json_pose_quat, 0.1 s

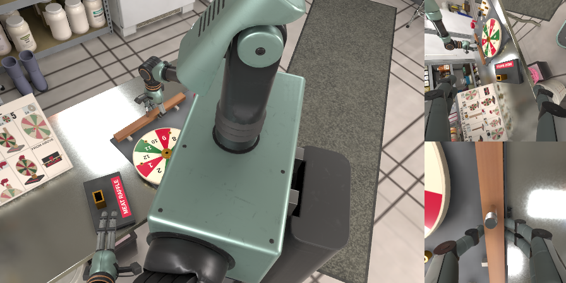R 411 -539 36, 0 0 -100, 86 -51 0, 30, tips 0 -25 146, 12 22 147, -12 22 147. L 298 58 247, 28 -77 -57, -19 54 -82, 126, tips 0 75 145, 12 -74 147, -12 -74 147. Base. Camera 40 304 1127, 8 -58 -81, -97 -25 8
{"right": {"position": [0.411, -0.539, 0.036], "rotation": [0.002, 0.870, 0.493, -0.001], "gripper": 0.030, "thumb": [0.000, -0.025, 0.146], "index": [0.012, 0.022, 0.147], "middle": [-0.012, 0.022, 0.147]}, "left": {"position": [0.298, 0.058, 0.247], "rotation": [0.080, -0.149, 0.873, -0.457], "gripper": 0.126, "thumb": [0.000, 0.075, 0.145], "index": [0.012, -0.074, 0.147], "middle": [-0.012, -0.074, 0.147]}, "base": [0.000, 0.000, 0.000]}

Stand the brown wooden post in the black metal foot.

{"right": {"position": [0.411, -0.539, 0.037], "gripper": 0.012, "thumb": [0.000, -0.006, 0.139], "index": [0.012, 0.009, 0.142], "middle": [-0.012, 0.010, 0.142]}}
